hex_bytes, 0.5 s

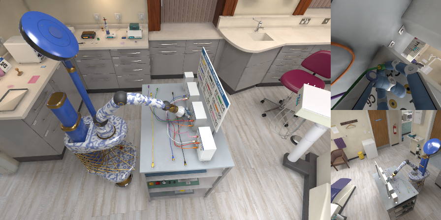R 213 1019 831, 78 60 14, 59 -80 12, 17, tips 0 28 101, 9 0 143, -10 -8 141. Base. Camera 1968, 1 75 66, 100 -2 0

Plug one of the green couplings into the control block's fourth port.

81C7A278A800800800E168008008007FC80F80F7F481880A8007FF7FF
